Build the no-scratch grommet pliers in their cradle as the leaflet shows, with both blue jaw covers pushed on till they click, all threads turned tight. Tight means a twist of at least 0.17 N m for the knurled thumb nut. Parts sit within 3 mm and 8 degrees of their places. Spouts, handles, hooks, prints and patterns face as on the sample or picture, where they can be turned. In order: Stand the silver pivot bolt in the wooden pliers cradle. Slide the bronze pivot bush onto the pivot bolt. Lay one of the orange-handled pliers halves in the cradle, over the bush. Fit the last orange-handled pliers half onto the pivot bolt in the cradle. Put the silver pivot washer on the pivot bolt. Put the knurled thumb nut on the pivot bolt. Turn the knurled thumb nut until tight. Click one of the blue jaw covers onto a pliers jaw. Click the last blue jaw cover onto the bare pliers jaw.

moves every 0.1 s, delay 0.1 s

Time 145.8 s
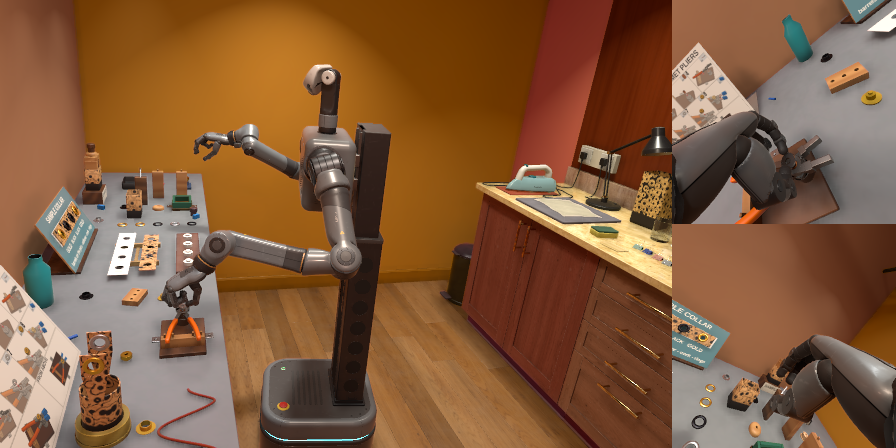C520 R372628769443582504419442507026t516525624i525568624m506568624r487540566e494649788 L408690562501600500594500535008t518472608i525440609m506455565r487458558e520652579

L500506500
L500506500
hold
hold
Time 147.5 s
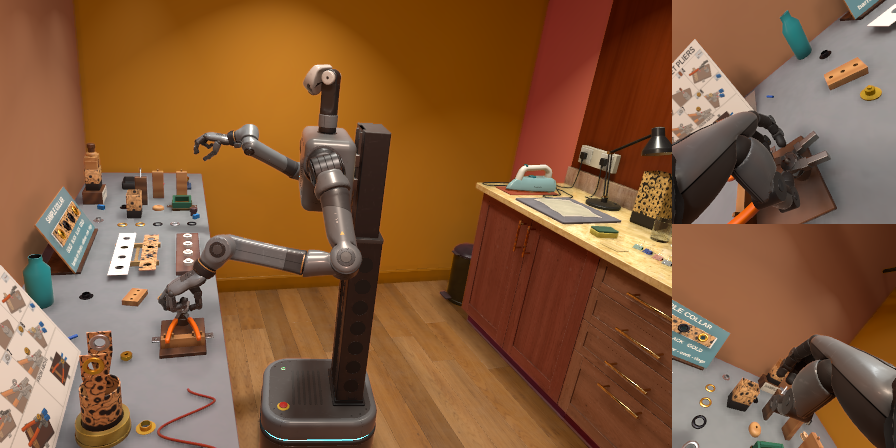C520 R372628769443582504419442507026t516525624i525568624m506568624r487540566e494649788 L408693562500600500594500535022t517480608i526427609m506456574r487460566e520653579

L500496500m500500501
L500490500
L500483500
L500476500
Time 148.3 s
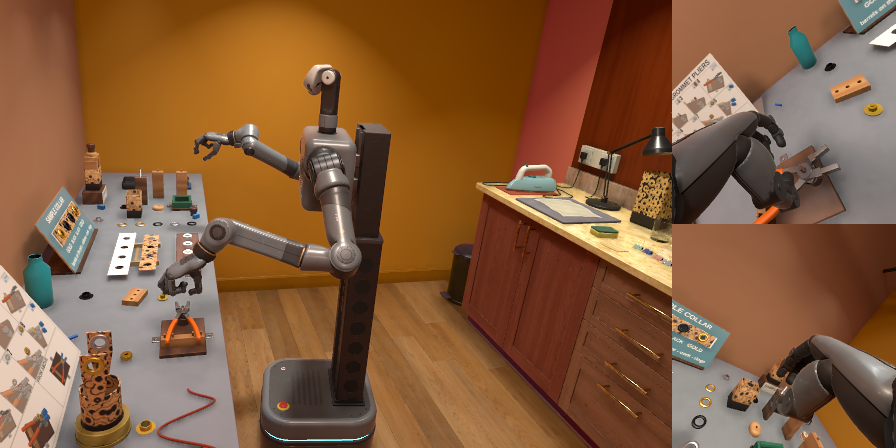C520 R372628769443582504419442507026t516525624i525568624m506568624r487540566e494649788 L408679562500600500594500535022t517480608i526427609m506456575r487460567e519650576

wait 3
Li500499503m500500501
Lt500505507i500492510m500499511
Lt499516514i501480515m500485534
Lt499527514i502473512m500463546
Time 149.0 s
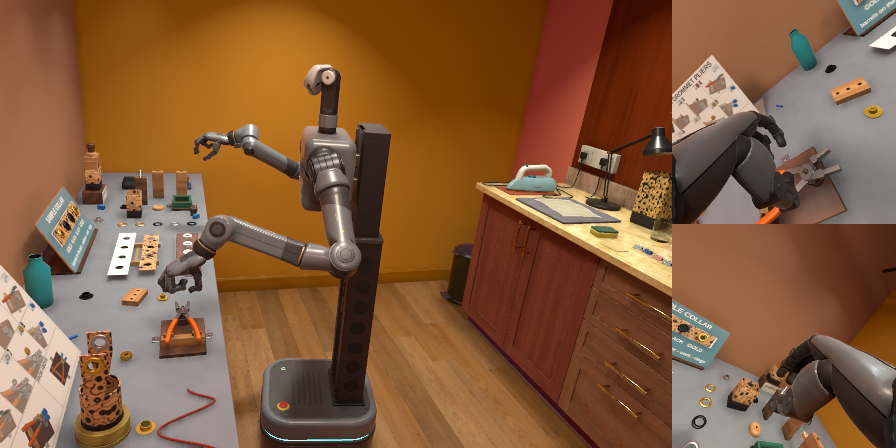C520 R372628769443582504419442507026t516525624i525568624m506568624r487540566e494649788 L408678562500600500594500535027t517483612i527422616m506456582r487460567e519650575

Lt500526507i502479505m500442536
Lm500456516
Lt501508498i500495499m500473502
Lm500488500
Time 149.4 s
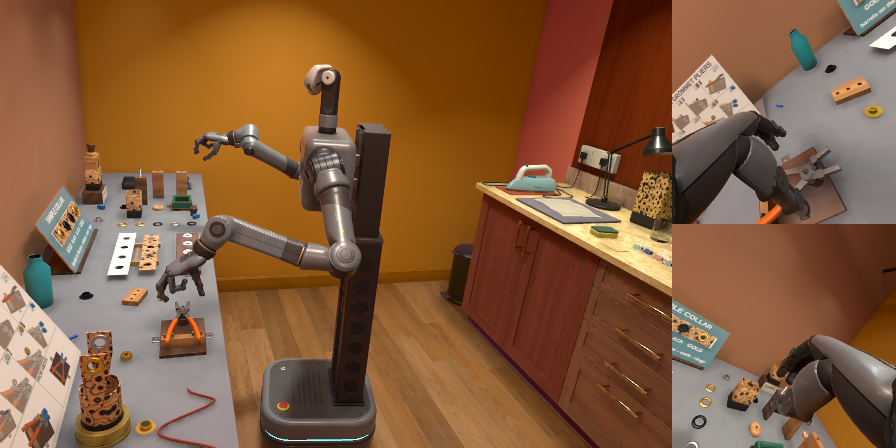C520 R372628769443582504419442507026t516525624i525568624m506568624r487540566e494649788 L408678562500600500594500535094t517510623i529398625m506402625r487460567e519650576

Lm500493500
hold
L498500495500499500500t500495501i499509501m500507499
L493500487500496500500t500489502i499515502m500511500
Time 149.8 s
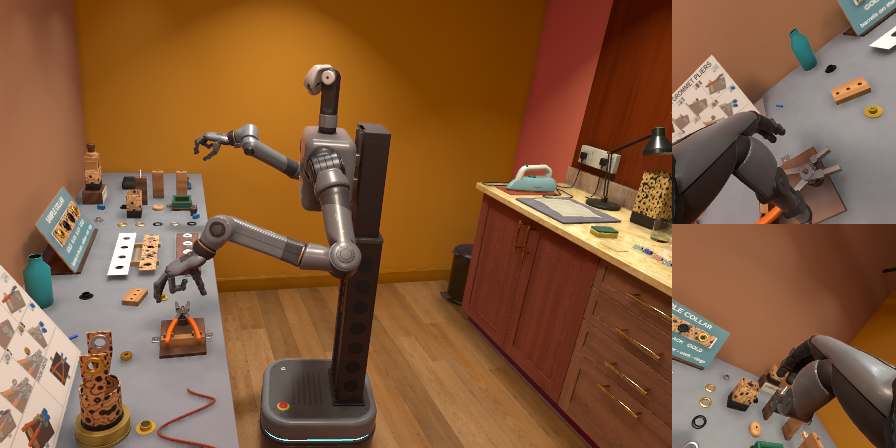C520 R372628769443582504419442507026t516525624i525568624m506568624r487540566e494649788 L408678562500600500594500535096t517513622i529394623m506394625r487460567e518650575

L487500476500493500500t500488502i499515501m500512500
L482500466500491501500t500487500i499512500m500512500
L479500458500489501500t500489500i499511500m500512500
L477500454499487501500t500490500i499511500m500512500
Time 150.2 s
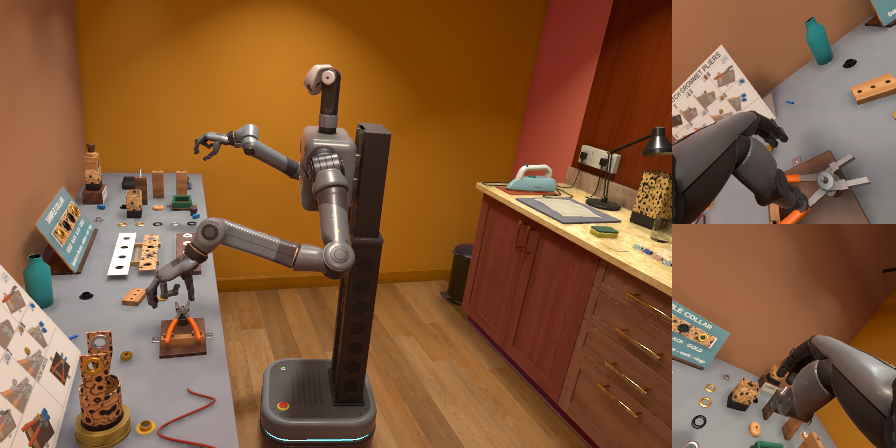C520 R372628769443582504419442507026t516525624i525568624m506568624r487540566e494649788 L404678552500600500590500543075t517500624i527411625m506407625r487460567e513650574

L476500453499486501500t499488500i499506500m500512500
L475501453499486501500t499489500i500505500m500505500
L476508455499487501500t500497500i500504500m500505500
L479519459499489501500t500497500i500503500m500503500
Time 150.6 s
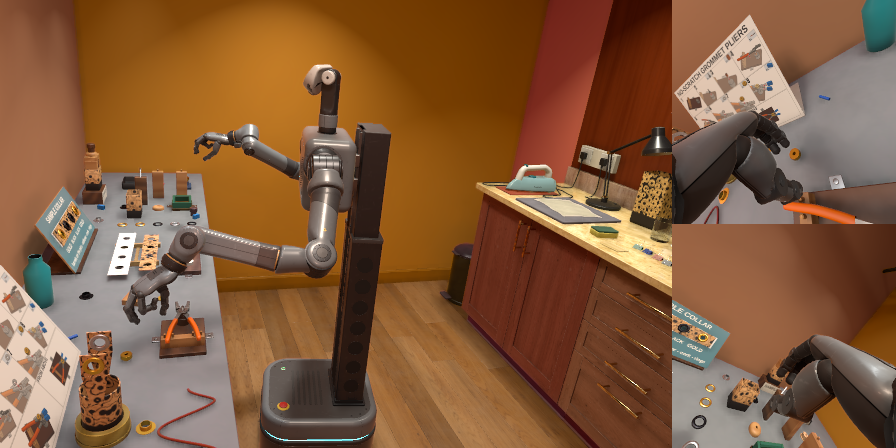C520 R372628769443582504419442507026t516525624i525568624m506568624r487540566e494649788 L394679531499600500580501561049t517486624i526421625m506421625r487460567e499648571

L485526470498492501500t500499500m500502500
L492526485498496501500t501490499i500505499m500505499r500500498
L498520495t500500499i500501500m500501500r500500501
L500512500t500500499i500499500r500500501
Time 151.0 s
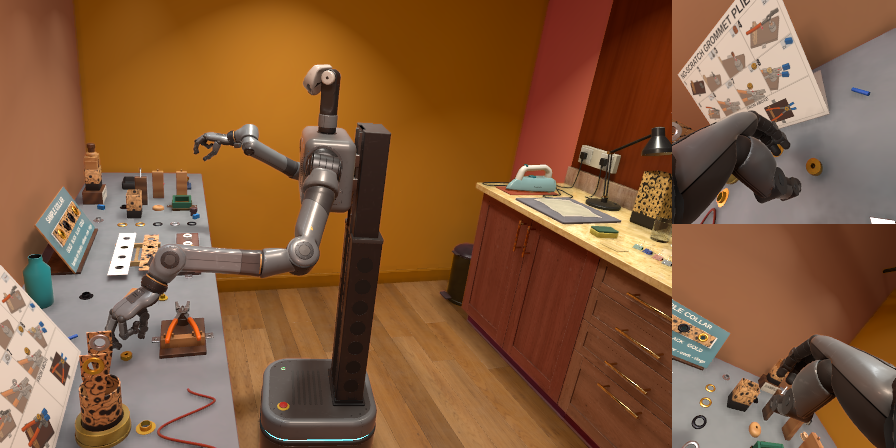C520 R372628769443582504418443507026t516525624i525568624m506568624r487540566e494649788 L388689517499600498572502570039t517481623i526426624m506425624r487460566e488648572

L500506501t500503500r500500501
Lm500499500
hold
hold
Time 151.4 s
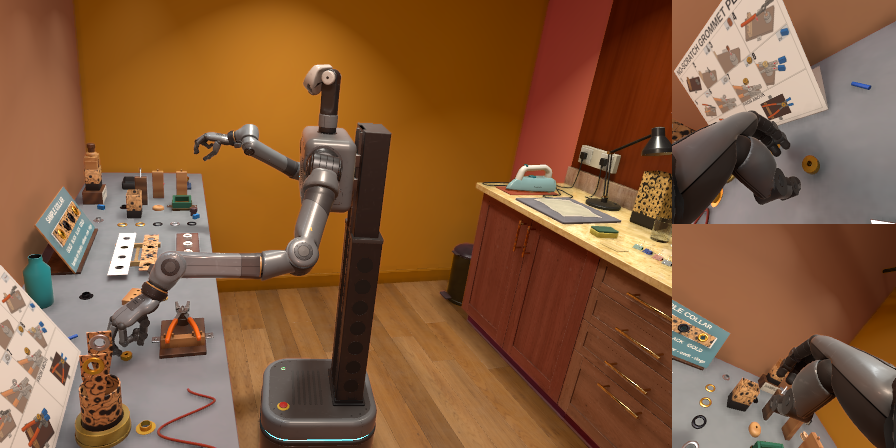C520 R372628769443582504419442507026t516525624i525568624m506568624r487540566e494649788 L388692517498600498572503570042t517483623i526424625m506424625r487460567e488649573

hold
hold
L497502504501499500500
L493505509
L491509510
